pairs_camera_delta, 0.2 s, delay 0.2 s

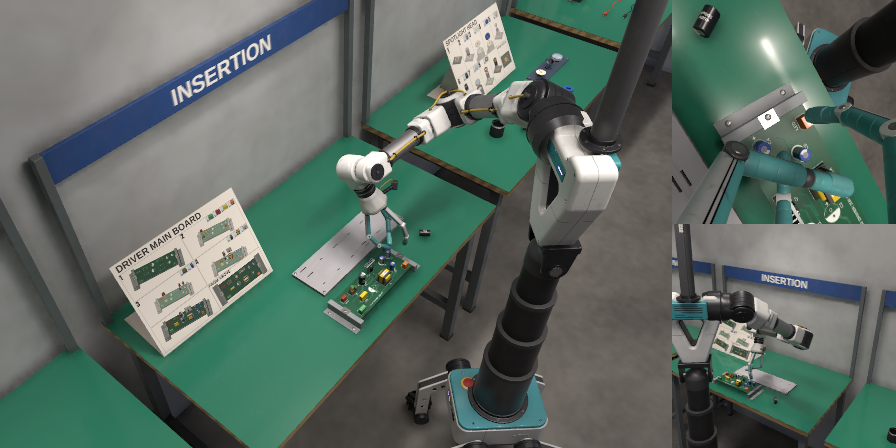R 184 52 1925, 47 71 53, -13 64 -75, 61, tips 0 53 154, 25 14 200, -25 14 200. Base. Camera 1513, 0 -70 -71

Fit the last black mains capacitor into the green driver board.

position x=+35 y=-41 z=+41 rotation rx=+24.3 ry=+32.2 rz=+14.5 grip=+1 thumb thumb_x=+0 thumb_y=+0 thumb_z=+0 index index_x=+0 index_y=+0 index_z=+0 middle middle_x=+0 middle_y=+0 middle_z=+0 | base forward=+0 left=+0 turn_left=+0.0
